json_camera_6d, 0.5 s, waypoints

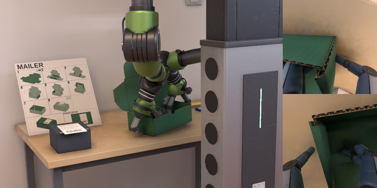R 148 86 1852, 4 97 22, -77 17 -62, 73, tips 0 -48 146, 12 47 147, -12 38 140. L 20 141 1716, 9 83 55, -78 41 -48, 13, tips 0 19 129, 12 -13 128, -12 -9 128. Base. Camera 492, -3 -98 -20
{"right": {"position": [0.148, 0.086, 1.852], "rotation": [0.641, 0.140, -0.754, -0.766, 0.174, -0.619], "gripper": 0.073, "thumb": [0.000, -0.048, 0.146], "index": [0.012, 0.047, 0.147], "middle": [-0.012, 0.038, 0.140]}, "left": {"position": [0.020, 0.141, 1.716], "rotation": [0.625, 0.384, -0.680, -0.776, 0.406, -0.484], "gripper": 0.013, "thumb": [0.000, 0.019, 0.129], "index": [0.012, -0.013, 0.128], "middle": [-0.012, -0.009, 0.128]}, "base": [0.000, 0.000, 0.000]}

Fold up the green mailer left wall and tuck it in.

{"right": {"position": [0.103, 0.035, 1.811], "rotation": [0.651, 0.223, -0.725, -0.746, 0.011, -0.666], "gripper": 0.056, "thumb": [0.000, -0.040, 0.138], "index": [0.012, 0.037, 0.136], "middle": [-0.012, 0.029, 0.131]}, "left": {"position": [0.021, 0.146, 1.714], "rotation": [0.627, 0.381, -0.679, -0.773, 0.408, -0.485], "gripper": 0.001, "thumb": [0.000, 0.016, 0.128], "index": [0.012, -0.014, 0.127], "middle": [-0.012, -0.004, 0.125]}, "base": [0.000, 0.000, 0.000]}
